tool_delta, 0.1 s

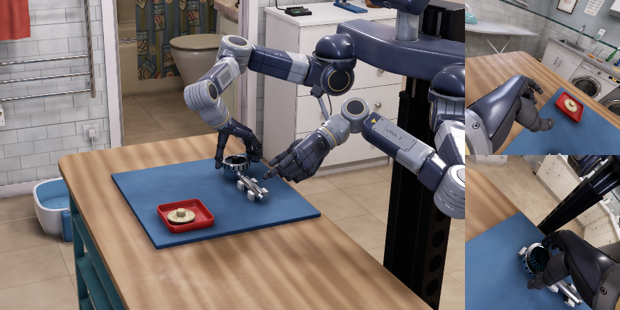R 11 758 1763, 0 100 0, 83 0 56, 89, tips 15 -5 124, 21 99 125, 4 99 126, -13 99 122, -28 98 106. L 93 669 1506, -80 57 16, 21 1 98, 41, tips 15 -8 124, 16 -86 125, 7 -44 74, -10 -40 66, -21 -39 60. Base. Camera 817, 0 39 92, 100 -1 0

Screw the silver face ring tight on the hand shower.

R500500501500500501499t500501500i500498500r500500500l500500500 L500500500500500500499t500499500i500500500m500500500r500500500l499500500 B500500500
